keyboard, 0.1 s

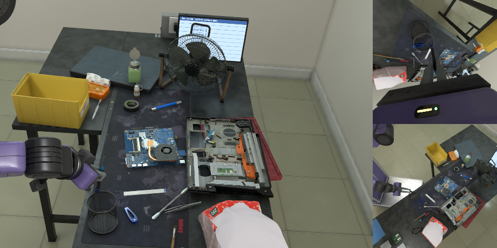R -171 810 798, 28 75 60, -74 -23 64, 11. Camera 1020, 5 62 78, 100 -7 0

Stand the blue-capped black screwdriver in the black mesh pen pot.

> a1 r1 s1 k2 q3 l2 x11
